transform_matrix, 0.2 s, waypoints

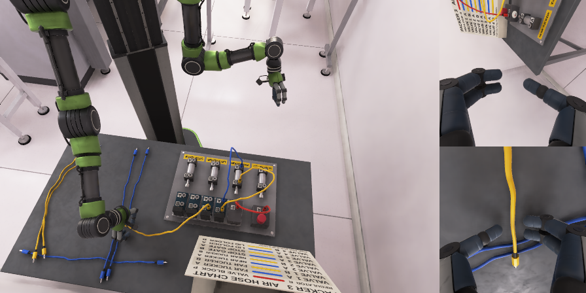R 573 -278 10, 11 3 -99, 69 -72 5, 30, tips 0 -24 130, 12 23 131, -12 23 131. L 384 479 245, 87 -17 -47, -44 21 -88, 31, tips 0 24 129, 12 -24 130, -12 -24 130. Base. Camera 922 -51 1073, -46 22 -86, 39 92 2
right matrix: 0.712 0.694 0.108 0.573 0.695 -0.718 0.032 -0.278 0.100 0.053 -0.994 0.010; gripper: 0.030; thumb: 0.000 -0.024 0.130; index: 0.012 0.023 0.131; middle: -0.012 0.023 0.131
left matrix: -0.245 -0.435 0.866 0.384 -0.963 0.210 -0.166 0.479 -0.110 -0.875 -0.471 0.245; gripper: 0.031; thumb: 0.000 0.024 0.129; index: 0.012 -0.024 0.130; middle: -0.012 -0.024 0.130
base: 0.000 0.000 0.000

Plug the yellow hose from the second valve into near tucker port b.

right matrix: 0.712 0.694 0.109 0.573 0.695 -0.718 0.032 -0.278 0.100 0.053 -0.994 0.010; gripper: 0.022; thumb: 0.000 -0.019 0.130; index: 0.012 0.019 0.131; middle: -0.012 0.019 0.131
left matrix: -0.245 -0.435 0.867 0.384 -0.963 0.211 -0.166 0.480 -0.110 -0.876 -0.470 0.245; thumb: 0.000 0.024 0.130
